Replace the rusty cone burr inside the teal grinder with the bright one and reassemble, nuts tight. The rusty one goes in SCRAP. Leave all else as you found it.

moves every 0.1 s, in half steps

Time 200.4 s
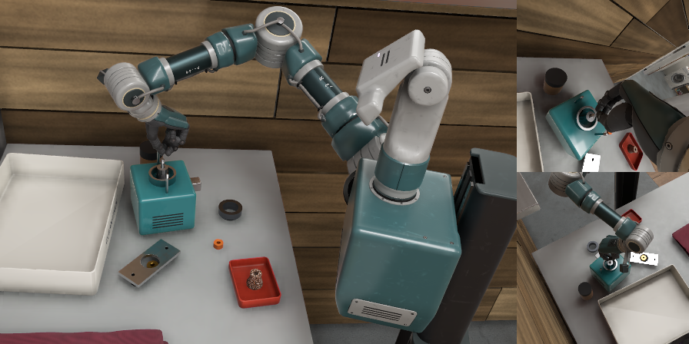C537 R466690521499600500570501571000t515540623i523553624m506551624r490541561l479539555e522625533

Rt499498503i501499502m501500503
Rt500503501i500497501
Rt500495500i500508500m500509500
R500500497t500488500i500517501m500516500
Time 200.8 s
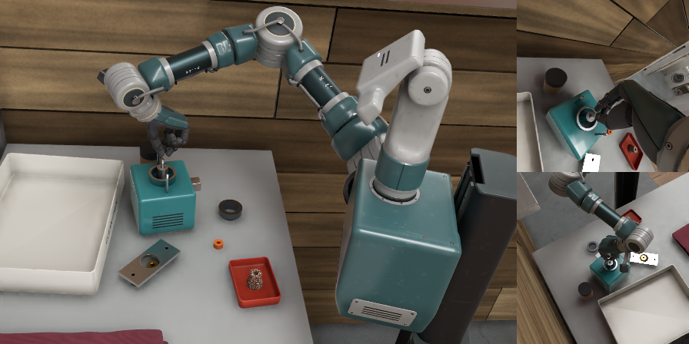C537 R466690521499600500570501571000t515539624i523552626m506553626r490540566l479539560e522625533

R500504497t500485500i500518499m500517500
R500506497i500511499
R501508499
R503512497e494500497
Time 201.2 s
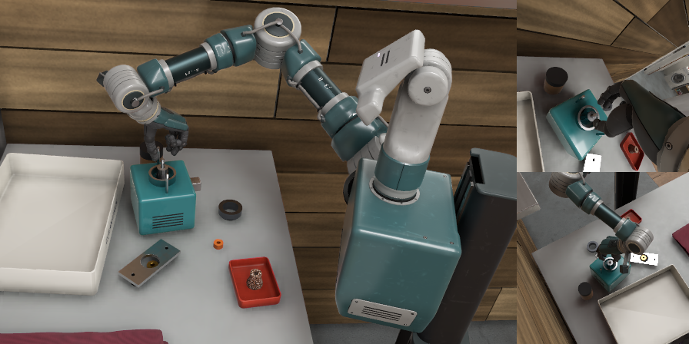C537 R466691521499600500570501571030t515524624i524570625m506570626r490540566l479539560e522625533

R503516497
R502520496
R503524497
R501526499
